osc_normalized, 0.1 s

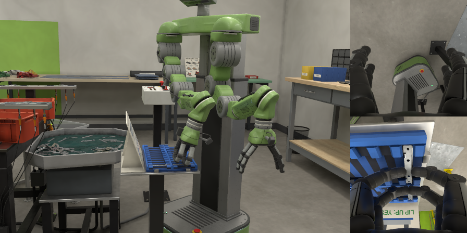R 415 289 97, 29 -19 -94, 54 84 0, 6, tips 18 -10 131, 18 12 131, -18 6 130, -18 -6 130. L 245 540 114, 0 0 -100, 83 -56 0, 126, tips 18 74 147, 18 -74 147, -18 -74 147, -18 74 147. Base. Camera 1234 1228 514, -63 -75 -18, -77 64 2

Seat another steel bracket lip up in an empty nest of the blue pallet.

[0.000, 0.000, 0.000, 0.000, 0.000, 0.000, 1.00, 0.000, 0.000, 0.000, 0.000, 0.000, 0.000, 0.000, 0.006, 0.006, 0.000, -0.006, 0.006, 0.000, 0.000, 0.000, 0.000, 0.000, 0.000, -1.00, 0.000, 0.000, 0.000, 0.000, 0.000, 0.000, 0.000, 0.000, 0.000, 0.000, 0.000, 0.000, 0.000, 0.000, 0.000]
